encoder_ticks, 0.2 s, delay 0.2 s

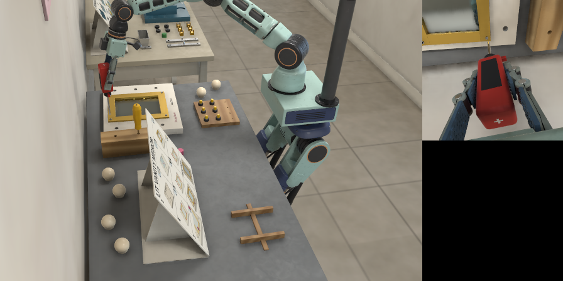R joints 37 57 57 64 -45 63 2, 719 -94 208, 28 7 -96, -19 98 2, 41. Torso joints 374. Base. Camera 697 1521 1109, -19 -78 -59, -98 21 3
2474,2691,2696,2780,1540,2768,2065,41,374,0,0,2048

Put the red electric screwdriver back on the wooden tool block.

2393,2633,2687,2808,1529,2786,2243,32,375,0,0,2048
